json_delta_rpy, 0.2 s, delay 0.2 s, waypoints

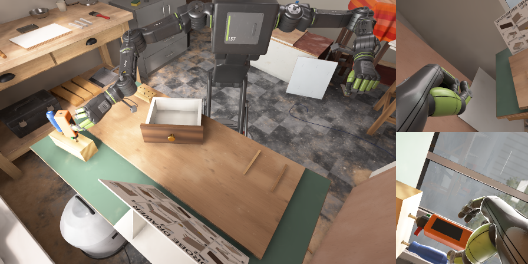R 568 -648 1009, 4 -94 -33, 100 5 0, 62, tips 15 9 124, 24 85 126, 6 85 125, -10 40 66, -21 39 60. L 502 362 1098, 48 -13 -87, -84 23 -50, 0, tips 35 -65 102, 21 -42 64, 5 -40 64, -10 -37 59, -22 -38 54. Base. Camera 1139 -183 1594, -67 -1 -74, -3 100 1

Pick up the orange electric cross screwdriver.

{"right": {"position": {"x": 0.1, "y": -2.1, "z": -1.1}, "thumb": {"thumb_x": 0.0, "thumb_y": -0.2, "thumb_z": 0.0}, "index": {"index_x": 0.0, "index_y": 0.2, "index_z": 0.0}, "middle": {"middle_x": 0.0, "middle_y": 0.2, "middle_z": 0.0}, "ring": {"ring_x": -0.1, "ring_y": 0.1, "ring_z": -0.2}, "little": {"little_x": 0.2, "little_y": 0.0, "little_z": 0.1}}, "left": {"position": {"x": 0.0, "y": 0.7, "z": 0.1}, "thumb": {"thumb_x": -0.5, "thumb_y": -0.2, "thumb_z": -0.2}, "index": {"index_x": 0.0, "index_y": 0.0, "index_z": -0.1}, "middle": {"middle_x": 0.2, "middle_y": -0.3, "middle_z": -0.9}, "ring": {"ring_x": 0.0, "ring_y": 0.1, "ring_z": -0.1}, "little": {"little_x": 0.2, "little_y": 0.0, "little_z": 0.0}}}
